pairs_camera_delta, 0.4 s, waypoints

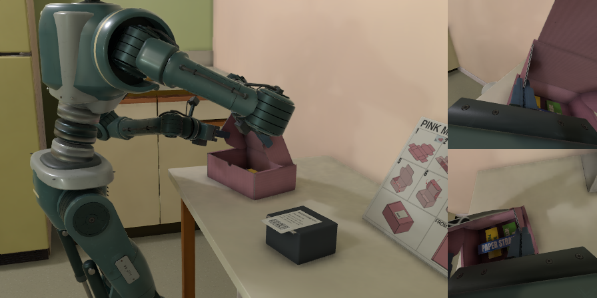R 122 -19 1432, 50 67 55, 50 29 -82, 2. L 3 -45 1603, 74 11 66, 64 18 -75, 2. Base. Camera 1320, 1 -96 -28

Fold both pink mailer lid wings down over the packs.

R: position x=-5 y=+32 z=-3 rotation rx=+7.7 ry=+2.1 rz=-12.5 grip=-1 | L: position x=-4 y=+31 z=+5 rotation rx=+8.6 ry=+5.5 rz=-9.0 grip=-2 | base forward=+0 left=+0 turn_left=+0.0
